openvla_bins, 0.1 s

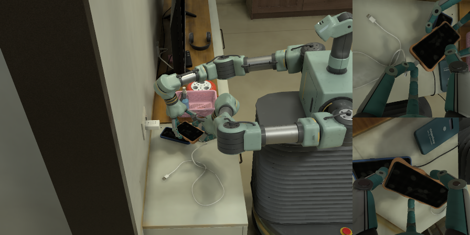R 39 47 1838, 37 77 51, 50 29 -81, 96, tips 0 -62 149, 45 27 148, -46 26 147. L 114 93 1726, -34 59 73, -41 -79 45, 49, tips 0 85 146, 3 3 144, -8 3 146. Base. Camera 1280, -7 -77 -63

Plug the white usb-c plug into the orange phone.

128 128 128 128 128 128 147 128 128 128 128 128 128 128 128 128 128 128 128 128 128 128 105 128 128 128 137 126 131 120 124 130 128 128 128
